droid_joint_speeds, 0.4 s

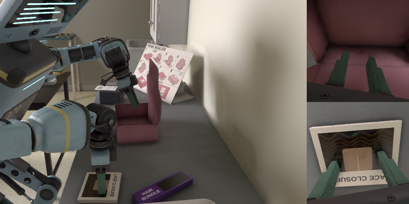R joints 130 56 -101 112 91 -83 43, 489 -275 25, -1 0 -100, -22 98 0, 64. L joints 134 34 -90 113 77 -88 78, 541 120 126, 38 0 -93, 1 100 1, 30. Torso joints 283. Base. Camera 670 -950 538, -5 94 -35, 100 6 2

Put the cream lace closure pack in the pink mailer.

[-0.03, -0.23, 0.04, -0.11, 0.01, 0.00, 0.12, 0.41, 0.00, 0.00, 0.00, 0.00, 0.00, 0.00, 0.00, 0.73, 0.000, 0.000, 0.000, 0.000]
